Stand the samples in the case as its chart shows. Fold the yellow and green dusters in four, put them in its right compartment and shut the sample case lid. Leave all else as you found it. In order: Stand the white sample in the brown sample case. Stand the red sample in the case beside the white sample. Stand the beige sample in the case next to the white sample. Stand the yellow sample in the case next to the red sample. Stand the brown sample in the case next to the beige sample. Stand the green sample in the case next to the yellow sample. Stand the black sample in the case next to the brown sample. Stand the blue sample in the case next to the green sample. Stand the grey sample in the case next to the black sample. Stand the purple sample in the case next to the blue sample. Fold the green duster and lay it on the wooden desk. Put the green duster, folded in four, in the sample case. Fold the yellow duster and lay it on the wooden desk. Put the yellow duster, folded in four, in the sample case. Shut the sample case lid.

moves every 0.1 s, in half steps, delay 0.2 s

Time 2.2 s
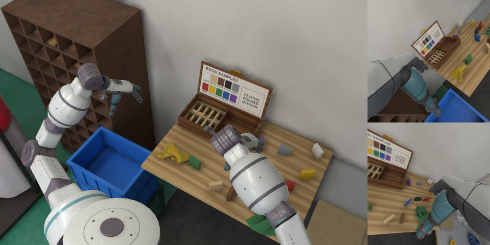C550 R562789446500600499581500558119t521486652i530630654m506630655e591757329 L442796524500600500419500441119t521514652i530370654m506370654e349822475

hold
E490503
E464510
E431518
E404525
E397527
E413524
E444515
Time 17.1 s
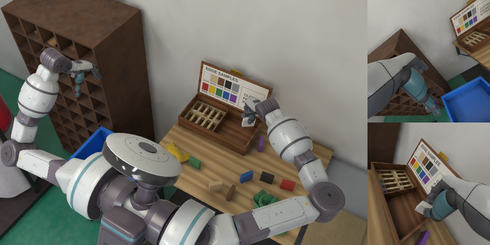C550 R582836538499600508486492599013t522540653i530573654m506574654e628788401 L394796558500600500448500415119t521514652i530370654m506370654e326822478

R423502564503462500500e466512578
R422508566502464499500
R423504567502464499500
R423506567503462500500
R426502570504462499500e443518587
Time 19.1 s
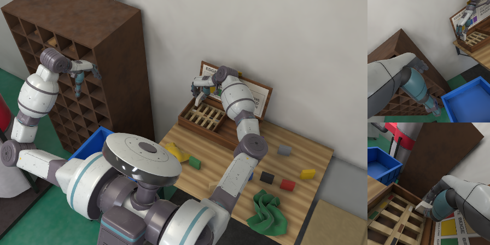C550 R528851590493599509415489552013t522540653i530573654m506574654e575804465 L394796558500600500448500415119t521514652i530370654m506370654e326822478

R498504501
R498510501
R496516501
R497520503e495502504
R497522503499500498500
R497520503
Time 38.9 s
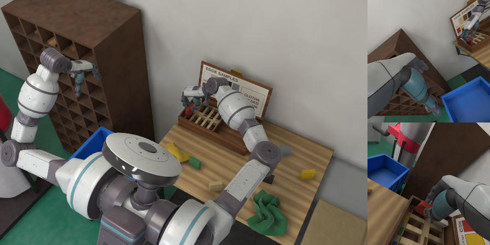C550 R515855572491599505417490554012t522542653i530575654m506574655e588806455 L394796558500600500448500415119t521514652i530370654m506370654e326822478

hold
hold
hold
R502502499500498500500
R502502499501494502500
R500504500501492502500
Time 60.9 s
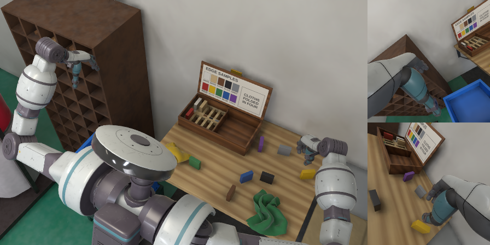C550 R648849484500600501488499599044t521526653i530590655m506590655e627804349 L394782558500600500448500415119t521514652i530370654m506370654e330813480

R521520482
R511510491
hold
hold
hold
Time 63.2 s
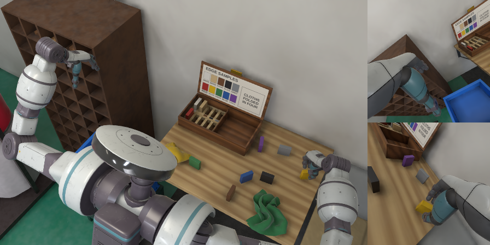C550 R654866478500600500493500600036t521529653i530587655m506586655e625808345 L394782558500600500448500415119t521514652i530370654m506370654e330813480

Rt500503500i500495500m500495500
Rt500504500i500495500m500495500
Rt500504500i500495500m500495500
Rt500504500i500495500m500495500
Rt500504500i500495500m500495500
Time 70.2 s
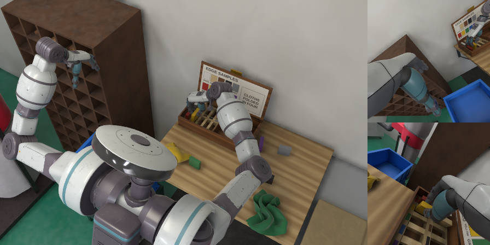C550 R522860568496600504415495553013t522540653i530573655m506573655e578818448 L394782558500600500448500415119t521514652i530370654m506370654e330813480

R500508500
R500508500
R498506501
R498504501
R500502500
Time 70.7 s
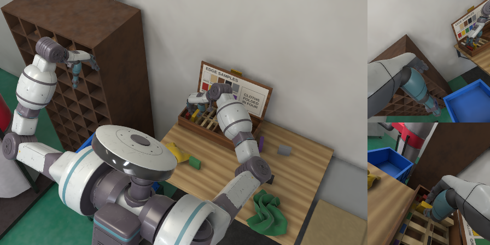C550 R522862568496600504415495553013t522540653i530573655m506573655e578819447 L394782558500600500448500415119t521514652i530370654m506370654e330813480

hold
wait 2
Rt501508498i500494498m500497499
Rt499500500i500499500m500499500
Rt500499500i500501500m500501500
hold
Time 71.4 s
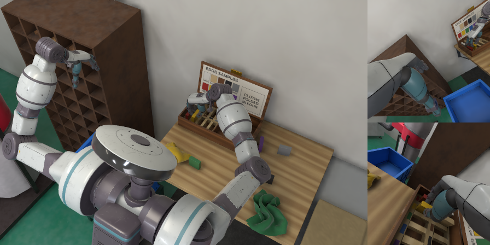C550 R522862568496600504415495553014t521539653i530573655m506574655e578819447 L394782558500600500448500415119t521514652i530370654m506370654e330813480

Rt500500499i500501500m500501500
Rt500499500i500501500m500502500
Rt500498500i500503500m500503500
hold
Ri500504500m500503500
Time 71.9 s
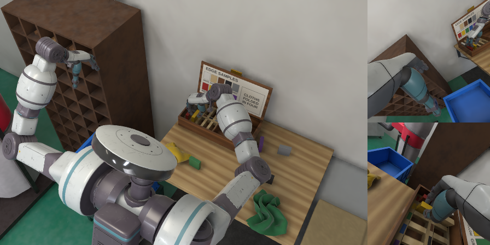C550 R522862568496600504415495553018t521537653i530575655m506576655e578819447 L394782558500600500448500415119t521514652i530370654m506370654e330813480

Rt500501500i500502500
hold
hold
Rm500501500
hold
hold
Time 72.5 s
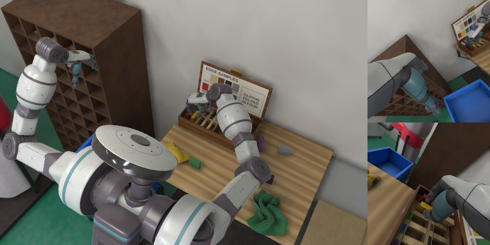C550 R522862568496600504415495553021t521537653i530579655m506579655e578819447 L394782558500600500448500415119t521514652i530370654m506370654e330813480

R500484500
R500466497m500501499
R505444488
R511436473m500500499e532474489
R517434449499500498500m500499501e551478470
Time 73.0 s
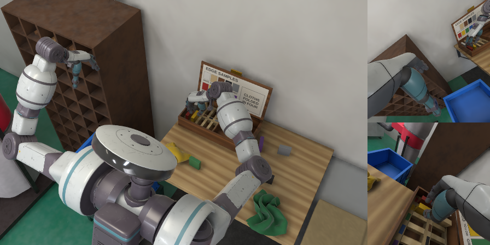C550 R522857567497600505415495553022t521537653i530579655m506580654e578818448 L394782558500600500448500415119t521514652i530370654m506370654e330813480

R522442432m500499501e557486460
R516468447
R508486478
hold
hold
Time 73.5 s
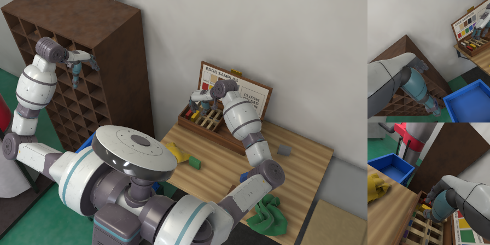C550 R526844555497600505415495553021t521537653i530579655m506579655e590814440 L394782558500600500448500415119t521514652i530370654m506370654e330813480

hold
hold
hold
R502500499
hold
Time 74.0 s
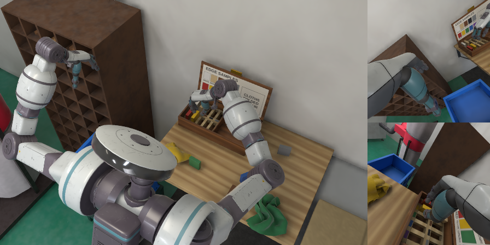C550 R526845556497600504415496553021t521537653i530579655m506579655e589814440 L394782558500600500448500415119t521514652i530370654m506370654e330813480

R500500500
hold
hold
R513496460t500498501i500502500m500502500
R527494420t500495501i500506500m500505500
R538496395497500500500t500491500i500509500m500509500
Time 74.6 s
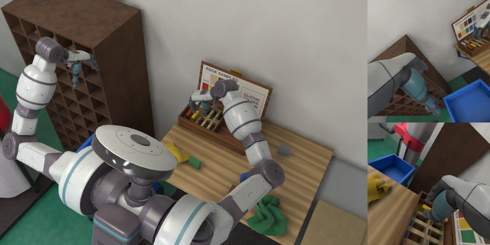C550 R526845556497600504415496553021t521537653i530579655m506579655e589814440 L394782558500600500448500415119t521514652i530370654m506370654e330813480

R537498395497498500500t500490500i500509500m500509500
R536502397i500506500e557508416
R533502399
R533502399497500500500
R534502398
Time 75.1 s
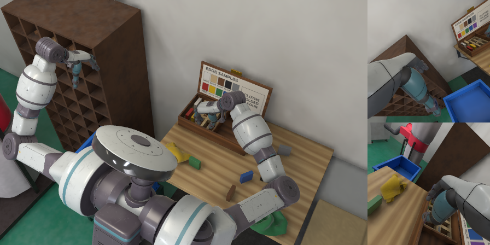C550 R534844533498600504415496552042t521527653i530589655m506589655e603818421 L394782558500600500448500415119t521514652i530370654m506370654e330813480

R536502397
R536502397497498500500
R536502397
R534502398494500500500e537484404
R534502398
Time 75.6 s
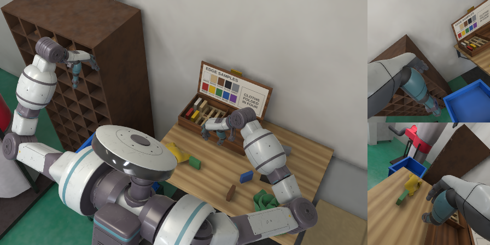C550 R543844505499600503415497552044t521525654i530590655m506590655e616819393 L394782558500600500448500415119t521514652i530370654m506370654e330813480

R534500398
R535502395497498500500
R533504396
R534512398
R533520402497500500500
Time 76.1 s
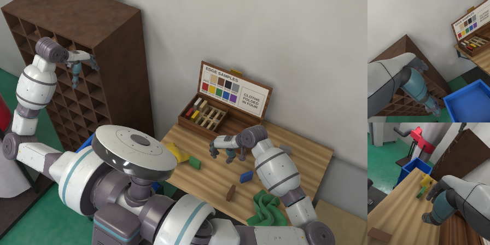C550 R552845479499600501415499552044t521525654i530590655m506590655e623815366 L394782558500600500448500415119t521514652i530370654m506370654e330813480

R532528413496500498500
R526534426
R519534445
R513528463
R507516481
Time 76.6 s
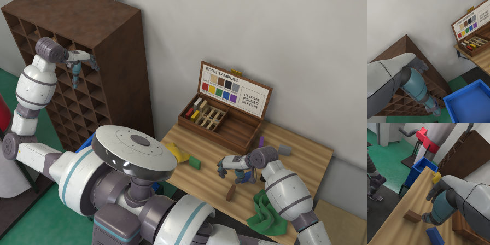C550 R559851457500600500415500552044t521525654i530590655m506590655e624808342 L394782558500600500448500415119t521514652i530370654m506370654e330813480

hold
hold
hold
hold
hold
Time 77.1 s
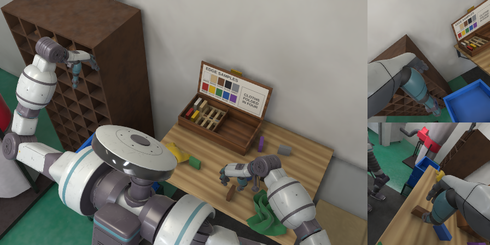C550 R560854454500600500415500552044t521525654i530590655m506590655e624807339 L394782558500600500448500415119t521514652i530370654m506370654e330813480

R498500501
hold
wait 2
R500508500e502494499
R500516497
R500528497
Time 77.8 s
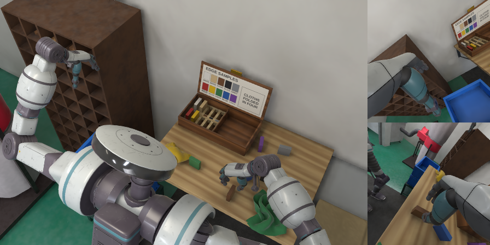C550 R560854454500600500415500552044t521525654i530590655m506590655e624807339 L394782558500600500448500415119t521514652i530370654m506370654e330812480

R499536496
R499540498
R499538498
R500532500
R500524500502502499500
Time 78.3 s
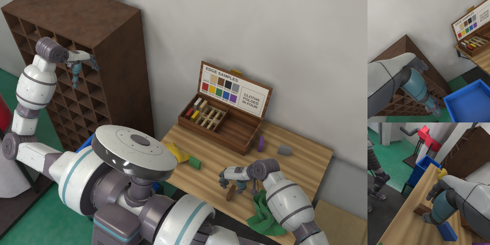C550 R560862453500600499415500552044t521525654i530590655m506590655e623809338 L394782558500600500448500415119t521514652i530370654m506370654e330813480

R500514500
hold
hold
hold
Rt500506500i500496500m500496500
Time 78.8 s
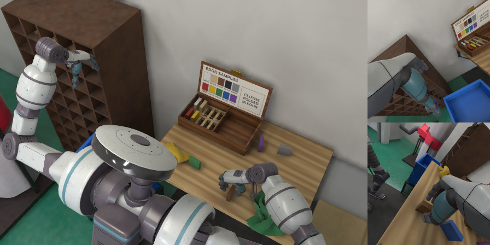C550 R560866453500600500415500553044t521525654i530590655m506590655e623810337 L394782558500600500448500415119t521514652i530370654m506370654e330812480

Rt500507500i500494500m500494500
Rt500507500
Rt500506500i500494500m500494500
Rt500505500i500494500m500494500
Rt500505500i500494500m500494500
Rt500505500i500494500m500494500
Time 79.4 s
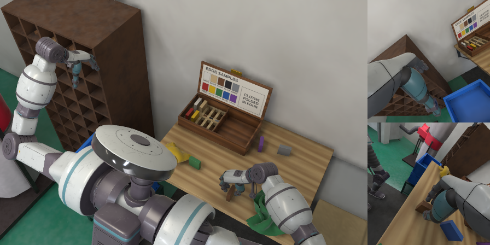C550 R560866453500600500415500553028t521534654i530583655m506583655e623810337 L394782558500600500448500415119t521514652i530370654m506370654e330812480

Rt500505500i500494500m500494500
Rt500505500i500494500m500494500
Rt500501500i500494500m500499500
Rt500505499i500497499m500498499
Rt501512496i500494497m500497497
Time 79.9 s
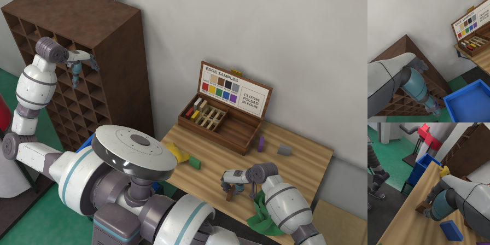C550 R560866453500600500415500553015t521539654i530574655m506575656e623810337 L394782558500600500448500415119t521514652i530370654m506370654e330812480

Rt502518494i500491496m500494497
Rt502518494i500490496
Ri499489496
hold
hold
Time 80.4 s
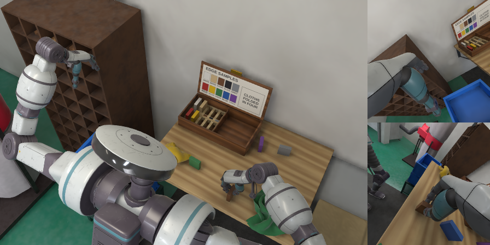C550 R560866453500600500415500553013t522541653i530574655m505575654e623810337 L394782558500600500448500415119t521514652i530370654m506370654e330812480

R500482500m501494498
R500464500
R500440506
R496428514
R494414531501498502500
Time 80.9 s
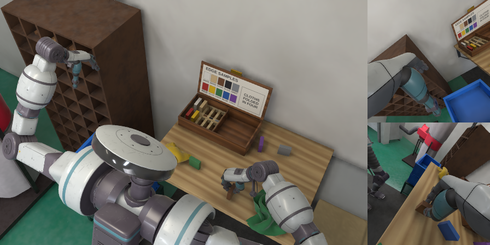C550 R560860453501600500415500553012t522541653i529574655m506574655e624808338 L394782558500600500448500415119t521514652i530370654m506370654e330812480

R491414549
R488432573501500502500e506510589
R485456591e502518605
R487480602501500502500
R485490607
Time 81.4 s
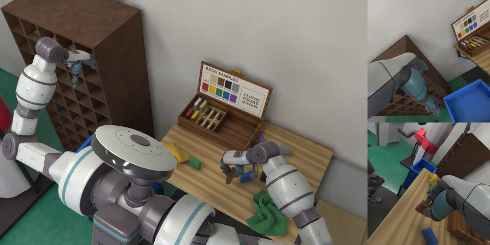C550 R558842467500600501415499552012t522541653i529574654m506574655e625809355 L394782558500600500448500415119t521514652i530370654m506370654e330812480

R485498607
R484498608503500500500
R484498608
R484500608503502500500
R485500607503502500500e473502596
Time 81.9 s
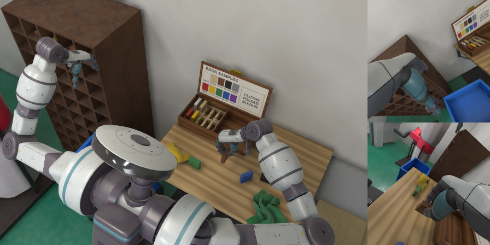C550 R554840495498600502414498552012t522541653i529574654m506574655e620816384 L394782558500600500448500415119t521514652i530370654m506370654e330812480

R485500607
R486498608506500500500
R484498608
R485498607
R485498607
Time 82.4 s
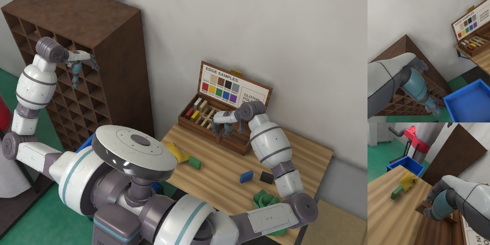C550 R550840522497600503415496552012t522541653i529574654m506574655e612816408 L394782558500600500448500415119t521514652i530370654m506370654e330812480

R486500608504502499500t501516495
R485500609506500500500e450482584
R486500608e447476583
R486500608
R485502607503502500500
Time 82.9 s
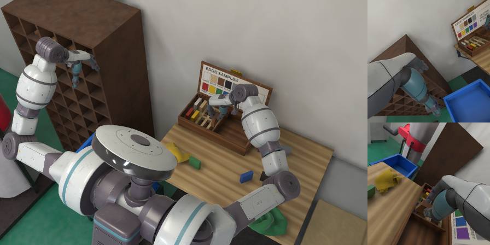C550 R546840549496600504414495552012t521541653i529574654m506574655e599812431 L394782558500600500448500415119t521514652i530370654m506370654e330812480

R485506607
R487522602504502499500
R487538597
R492558575
R494564552
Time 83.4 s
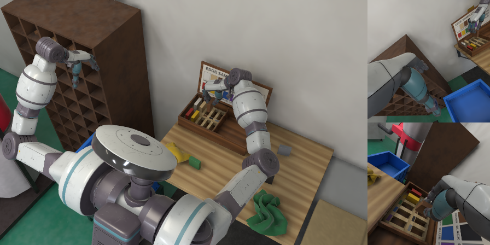C550 R542844575495600505415494552012t521541653i529574654m506574655e580806452 L394782558500600500448500415119t521514652i530370654m506370654e330812480

R501562526
R502548509
R506528500
hold
hold
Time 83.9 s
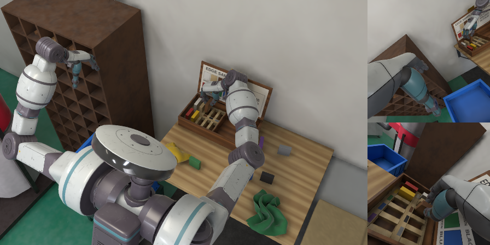C550 R541856582496600505415494552012t521541653i529574654m506574655e571807458 L394782558500600500448500415119t521514652i530370654m506370654e330812480

hold
hold
R500502500
R500504500
R500506500e504496499
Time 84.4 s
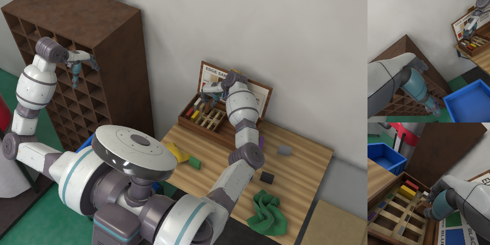C550 R541856582496600506415494552012t521541653i529574654m506574655e571808457 L394782558500600500448500415119t521514652i530370654m506370654e330813480

R503510500502500499500
R503510500
R502510499
R500504500
R500504500
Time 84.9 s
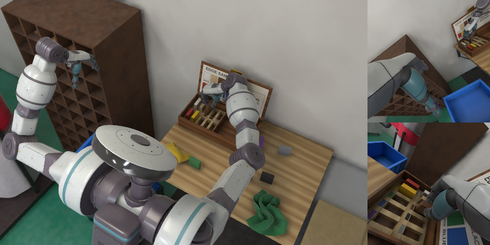C550 R541859582497600507415494552012t521541653i529574654m506574655e572808457 L394782558500600500448500415119t521514652i530370654m506370654e330813480

R499504498
R499506498
R500508500
R500510500
R500510500
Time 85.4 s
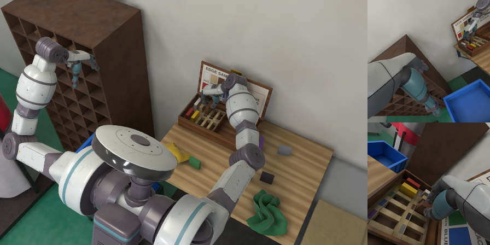C550 R541860582497600507415494552012t521541653i529574654m506574655e571809457 L394782558500600500448500415119t521514652i530370654m506370654e330813480

R498508501
R498506501
R500504500
hold
hold
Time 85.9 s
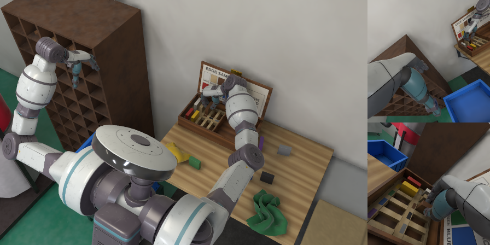C550 R541862582497600507415494552012t521541653i529574654m506575655e571810457 L394782558500600500448500415119t521514652i530370654m506370654e330813480

hold
Rt500508498i500494499m500497499
Rt499500500i500499500m500499500
Rt500499500i500501500m500501500
hold
Rt500500499i500501500m500501500
